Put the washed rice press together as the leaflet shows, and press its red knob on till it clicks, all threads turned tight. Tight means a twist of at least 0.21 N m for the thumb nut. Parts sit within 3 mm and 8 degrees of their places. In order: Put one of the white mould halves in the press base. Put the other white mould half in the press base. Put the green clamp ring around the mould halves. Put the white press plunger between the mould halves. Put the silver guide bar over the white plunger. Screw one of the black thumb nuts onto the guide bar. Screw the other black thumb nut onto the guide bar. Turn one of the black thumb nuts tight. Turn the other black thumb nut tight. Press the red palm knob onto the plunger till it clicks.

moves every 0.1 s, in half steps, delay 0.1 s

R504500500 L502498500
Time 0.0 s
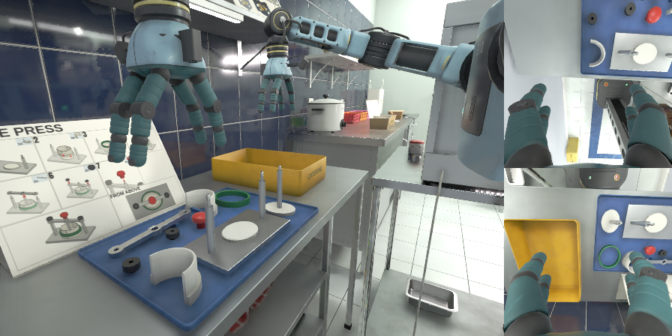C515 R518506448500600500447500415112t519434631i519566631m481566631r481434631e593468456 L476512331500600500553500585111t519566631i519434631m481434631r481566631e526445273

B504501501
B514503503
B526505505
B536507507
R492504503 B541508508
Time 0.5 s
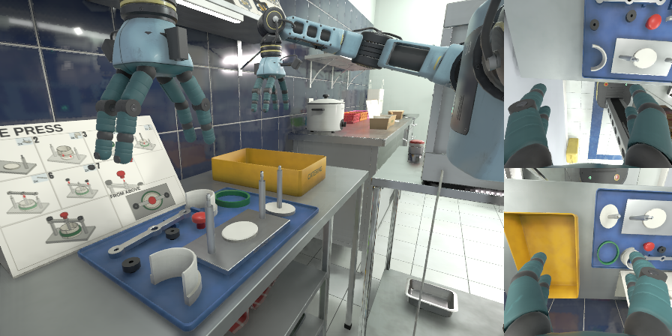C515 R511505450500600500448500415112t519434631i519566631m481566631r481434631e587468458 L470512332500600500552500585111t519566631i519434631m481434631r481566631e521445275

B541508507
B536507506
L513494495 B526505505
B512502503
hold
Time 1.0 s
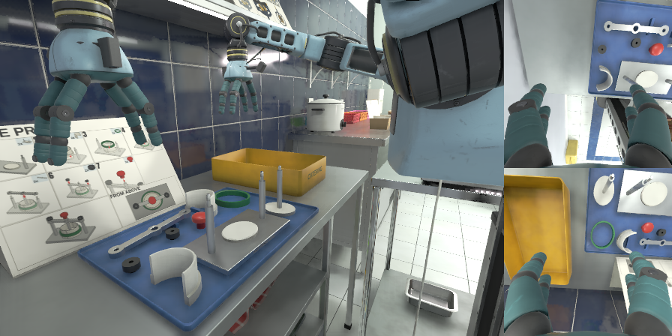C515 R490506454501600500450500414112t519434631i519566631m481566631r481434631e566468464 L451513336501600500550500586111t519566631i519434631m481434631r481566631e505445279

hold
hold
hold
hold
hold
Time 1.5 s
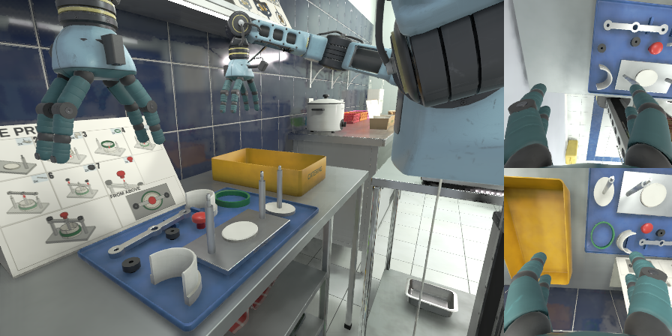C515 R491506454500600500450500414112t519434631i519566631m481566631r481434631e565468464 L453512335500600500550500586111t519566631i519434631m481434631r481566631e504445279

hold
hold
hold
hold
hold
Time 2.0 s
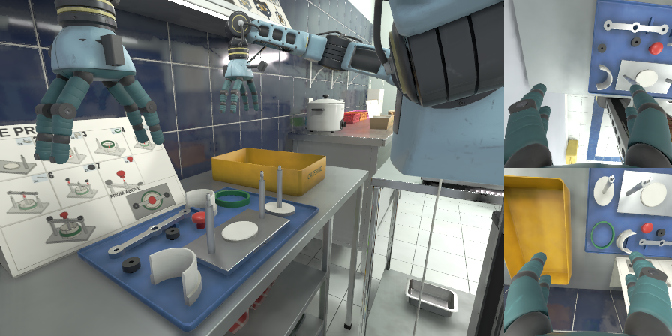C515 R491506454500600500450500414112t519434631i519566631m481566631r481434631e565468464 L453512335500600500550500586111t519566631i519434631m481434631r481566631e504445279

R499510492500486500500t500509500i500491500m500491500r500509500 L502498500t500490500i500510500m500510500r500490500
R494524483500468500500t500512500i500488500m500488500r500512500 L504496500t500488500i500512500m500512500r500488500
R485546468500438500500t500511500i500489500m500489500r500511500 Lt500489500i500511500m500511500r500489500
R477564455500414500500t500511499i500490499m500490499r500510499 Lt500489500i500511500m500511500r500489500
R472578445500394500500t500511500i500489500m500489500r500511500 Lt500489500i500511500m500511500r500489500
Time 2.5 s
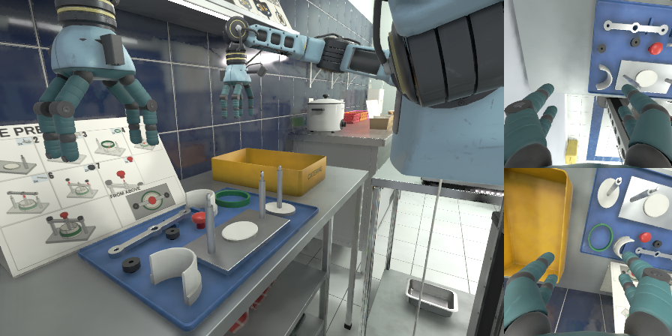C515 R488512450501600500476500403089t519448631i519553631m481553631r481447631e562471463 L453512336500600500550500586089t519552631i519447631m481447631r481553631e504445279

R468586440500386502500t500511500i500489500m500489500r500511500 Lt500489500i500511500m500511500r500489500
R469588438498382502500t500512500i500488500m500488500r500512500 L502498498t500489500i500511500m500511500r500489500
R469588438498380502500t500512500i500489500m500489500r500511500 Lt500489500i500511500m500511500r500489500
R469590438500380502500t500512500i500489500m500489500r500511500 Lt500489500i500511500m500511500r500489500
R469590438500380502500t500512500i500489500m500489500r500511500 Lt500488500i500511500m500511500r500489500
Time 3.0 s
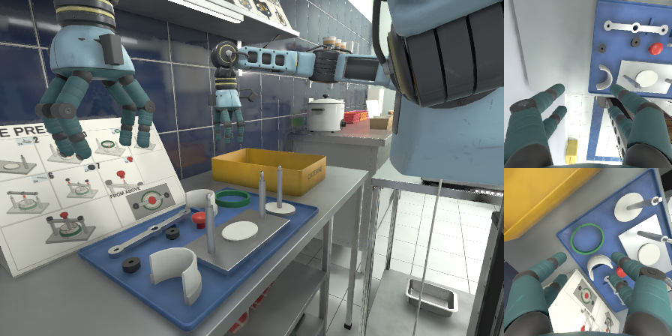C515 R482528439501600500548499412058t519465631i519538631m481538631r481462631e556477459 L453512335500600500550500586058t519536631i519461632m481461632r481539632e504445279

R469590438500380502500t500512500i500488500m500488500r500512500 Lt500488500i500512500m500512500r500488500
R468588440500380502500t500505500i500488500m500488500r500512500 Lt500489500i500512500m500512500r500488500
R468588440500384502500t500506500i500493500m500493500r500507500 Lt500494500i500508500m500508500r500492500
R470584444500388502500i500494500m500494500r500506500 Lt500497499i500506499m500506499r500494499
R477570453500408502500t500505499i500494498m500494498r500506498 Lt500496499i500505499m500505499r500495499
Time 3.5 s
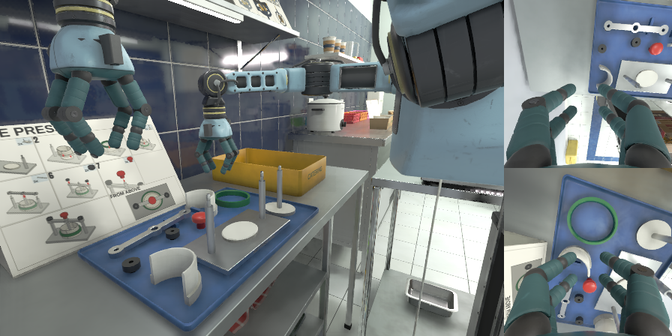C515 R475547426501600500597499477030t519478631i519524632m481524632r481476631e548487450 L453512335500600500550500586029t519521631i519476632m481476632r481524632e504445279

R484550466500430502500t500511496i500483494m500483494r500517494 Lt500492498i500511497m500511497r500489497
R492528481500458502500t500501500i500498500m500498500r500502500 Lt500498500i500504499m500504499r500496499
R497512492t500497501 Lt500503501i500499501m500499501r500501501
hold
R502500500 Li500497501m500497501r500503501
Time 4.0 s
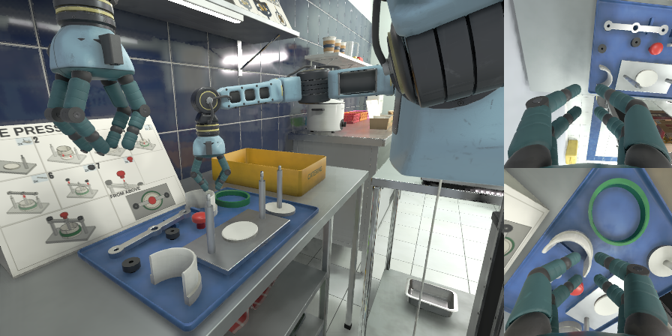C515 R471555420501600500599499517020t519481631i519518630m481518630r481482630e544492443 L453512335500600500550500586020t519519631i519482631m481482631r481518631e504445279

hold
Ri500501500m500501500
hold
hold
R506498501 L506496501
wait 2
L506498501
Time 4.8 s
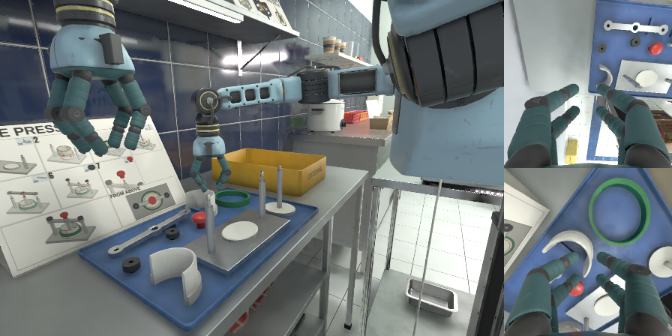C515 R471555420501600500599499517024t519480631i519520631m481520631r481481631e544492443 L453512335500600500550500586024t519520631i519480631m481480631r481520631e504445279

R504498500
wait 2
R504498502
L503498494500496500500
L500496484502490500500
L500494468504482500500
L499492454508474499500e520508468
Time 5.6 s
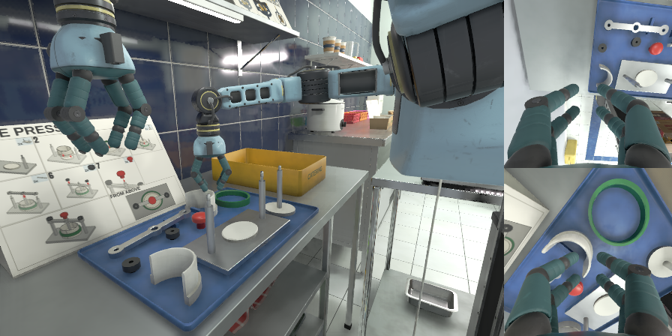C515 R472555421501600500599499517024t519480631i519520631m481520631r481481631e545492443 L453512334500600501548499588024t519520631i519480631m481480631r481520631e505445277

L501492440510464497500e527512459
L504496432513456495500e532518451
L506502426515450494500e535528441
L512510425519448490500e537538438
L520520430524446485500e536552434
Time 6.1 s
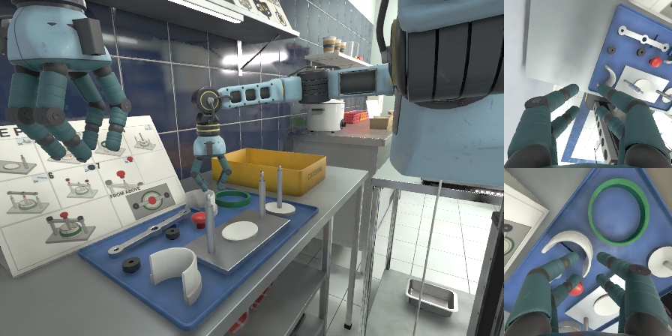C515 R472555421501600500599499517024t519480631i519520631m481520631r481481631e545492443 L453511323501600509525491596024t519520631i519480631m481480631r481520631e511448269

L525530442526446481500e533564435
L529540459527448477500e527576439
L529548477527454475500e516586447
L528554499525460473500e503598456
L526556523523470472500e489604469
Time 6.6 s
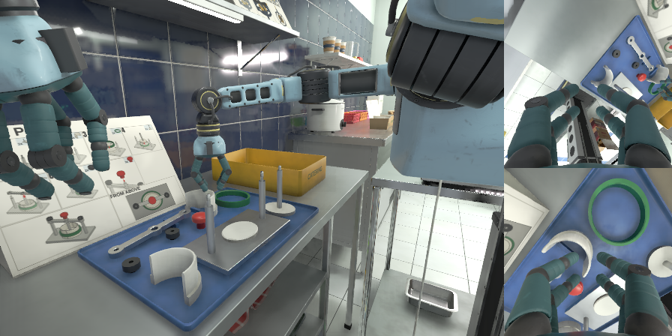C515 R472555421501600500599499517024t519480631i519520631m481520631r481481631e545492443 L457517312507595529486472595024t519520631i519480631m481480631r481520631e518461255

L525554549521478474500e476604483
L524548573517486476500e458604499
L526540591511494477500e444590516
L527528606504502480500e434574531
L526518610498508486500e429556544
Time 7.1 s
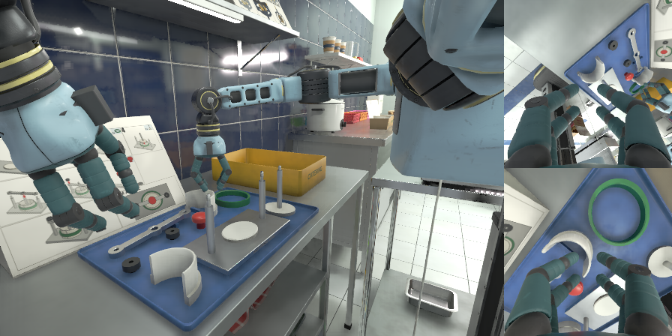C515 R472555421501600500599499517024t519480631i519520631m481520631r481481631e545492443 L461528321518588545465463586024t519520631i519480631m481480631r481520631e513481252

Re498498498 L528508608491510491500e428534552
Re498498498 L527498602486510498500e429512559
Re498500498 L524490591479510504500e433488563
L520484577473510509500e438470566
L513480560470506515500e447456563
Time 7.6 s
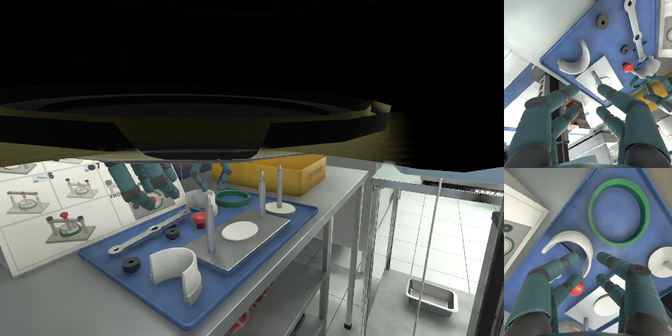C515 R472555421501600500599500517024t519480631i519520631m481520631r481481631e545491443 L467530342527589537469471591024t519520631i519480631m481480631r481520631e499488262

L507478545468504519500e457444558
L501476530467500523500e468440551
L496476518469498525500e477438548
L493476509471496525500e486440539
L490476501475494523500e492444533
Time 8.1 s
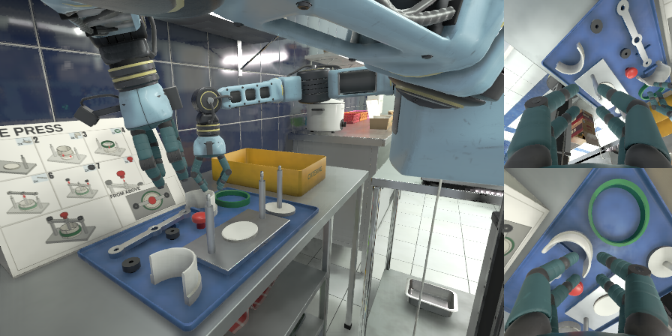C515 R472555421501600500599499517024t519480631i519520631m481520631r481481631e545491443 L467526351516597516473489596024t519520631i519480631m481480631r481520631e491478273

L488476497480494520500e497450526
L491480495484494516500e500460522
L492484495487494513500e500470516
L496490496491496509500e501478512
hold
